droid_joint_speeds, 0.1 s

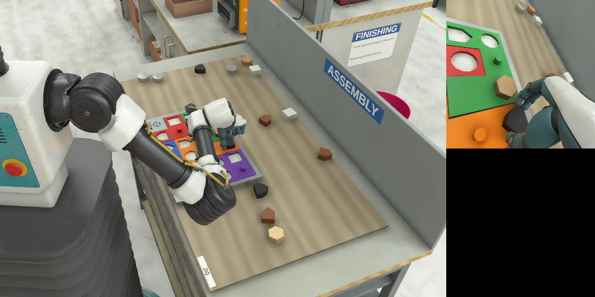R joints -14 43 110 20 -60 37, 396 -430 48, 0 0 -100, 95 -30 0, 44, tips 15 17 124, 24 76 126, 6 76 126, -10 42 56, -22 41 51. Torso joints 449. Base. Camera -692 -485 1021, 73 5 -68, 6 -100 0

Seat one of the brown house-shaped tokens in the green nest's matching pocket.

[0.00, 0.00, 0.00, 0.00, 0.00, 0.00, 0.53, 0.000, 0.000, 0.000, 0.000, 0.000, 0.000, 0.000, 0.000, 0.000, 0.000, 0.000, 0.030, -0.010, 0.000, 0.020, 0.000, 0.000, 0.000, 0.00]
